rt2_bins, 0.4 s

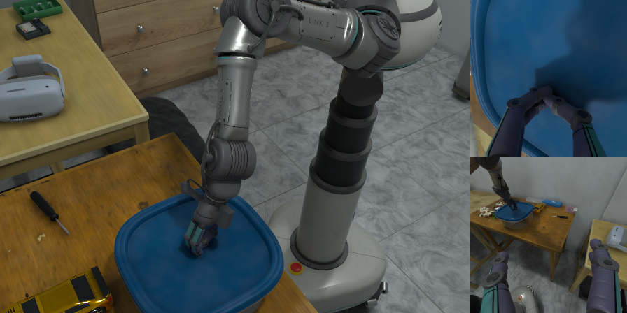R 277 -61 345, 33 85 -41, 94 -33 6, 83, tips 0 -50 96, 8 49 97, -8 49 97. L 237 519 114, 21 32 -92, -50 -78 -38, 0, tips 0 0 94, 8 -2 96, -8 -2 96. Camera 92 963 760, 14 -71 -69, -97 -23 3

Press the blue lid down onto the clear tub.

0 128 128 128 128 128 128 0 128 128 128 128 128 128 128 128 128 115 108 169 130 127 128 73 128 153 130 128 104 128 128 104 129
